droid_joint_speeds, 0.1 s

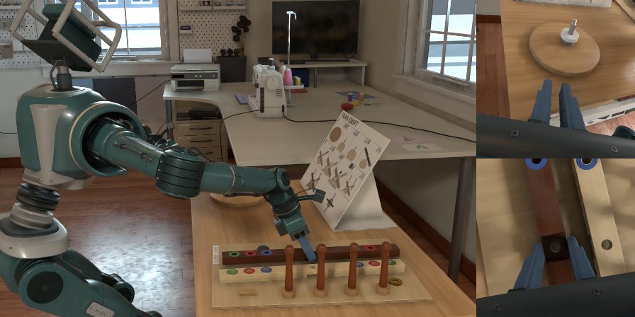R joints 53 91 -71 106 -117 57 57, 419 -529 36, 36 -23 -90, -52 -85 1, 32. L joints 18 47 -27 121 -115 50 -13, 463 121 87, 50 -69 -52, -80 -59 1, 12. Torso joints 264. Base. Camera -391 -1362 625, 56 78 -29, 81 -59 -1

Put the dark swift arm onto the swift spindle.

[0.23, 0.13, 0.35, 0.23, 0.28, 0.54, -0.14, 1.00, 0.00, 0.00, 0.00, 0.00, 0.00, 0.00, 0.00, 0.89, 0.000, 0.000, 0.000, 0.00]
